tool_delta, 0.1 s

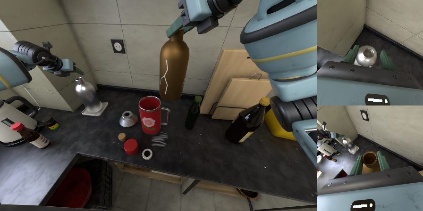R 55 55 389, -51 55 66, 80 1 61, 41. L -473 275 558, -8 71 70, 99 0 12, 63. Base. Head 3 43. Camera 567, 0 68 73, 100 0 0

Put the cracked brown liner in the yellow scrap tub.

R489539460492500505490 L500500500 B500500500 E499500
